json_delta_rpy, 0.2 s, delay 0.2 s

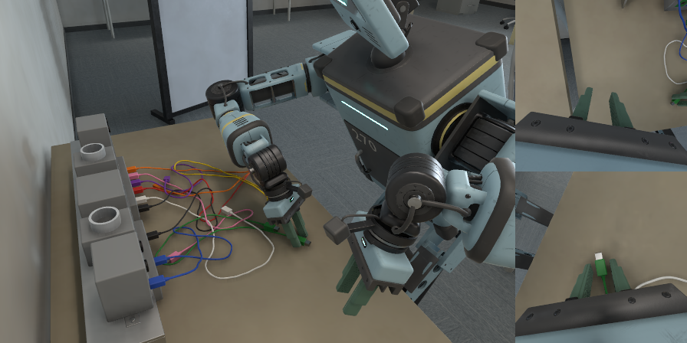R 340 29 15, -26 36 -90, 81 59 0, 32. L 446 353 197, 27 -11 -96, -34 -94 1, 32. Base. Camera 739 675 680, -34 -77 -53, -91 41 0

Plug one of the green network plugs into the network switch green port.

{"right": {"position": {"x": -0.3, "y": -0.3, "z": 1.0}, "grip": 0.07}}
